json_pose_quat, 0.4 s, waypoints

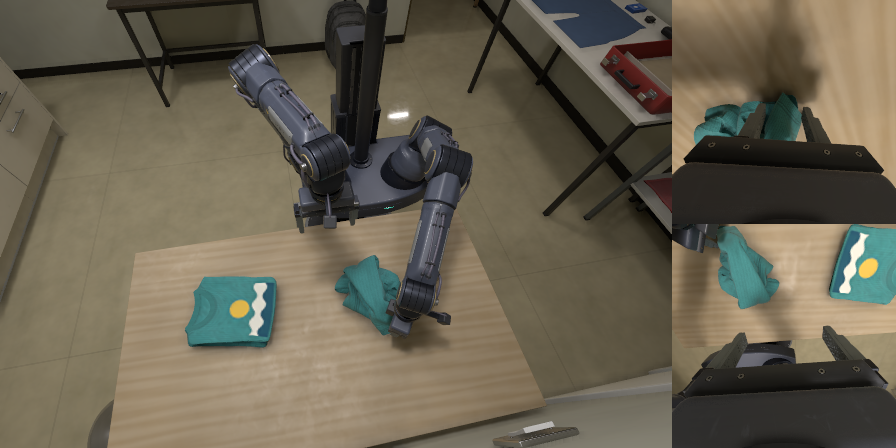R 398 -201 309, 0 0 -100, 0 -100 0, 110. L 593 -37 48, 0 0 -100, 82 -57 0, 52. Base. Camera 803 -265 969, -51 11 -85, 19 98 1
{"right": {"position": [0.398, -0.201, 0.309], "rotation": [0.001, -1.000, 0.000, 0.001], "gripper": 0.110}, "left": {"position": [0.593, -0.037, 0.048], "rotation": [0.000, -0.886, -0.464, 0.002], "gripper": 0.052}, "base": [0.000, 0.000, 0.000]}

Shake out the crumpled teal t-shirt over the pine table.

{"right": {"rotation": [0.000, -1.000, 0.000, 0.000]}, "left": {"position": [0.593, -0.037, 0.022], "rotation": [0.000, -0.886, -0.463, 0.001]}}
